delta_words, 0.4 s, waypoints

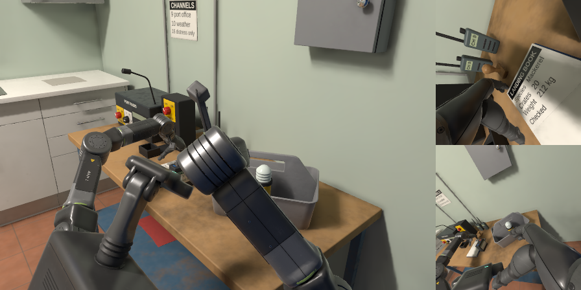R -19 276 594, -49 50 71, 84 5 54, 96, tips 15 -12 123, 21 106 124, 4 106 125, -13 107 122, -28 104 102. L -205 635 1354, -39 87 29, -83 -19 -53, 96, tips 15 12 123, 24 -105 124, 6 -106 125, -10 -40 66, -21 -40 60. Camera 667, 0 39 92, 100 -1 0

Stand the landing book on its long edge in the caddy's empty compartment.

R right 0 L left 51 down 2 near 15 ccw 3t500500500i499500500r500500500l500500500
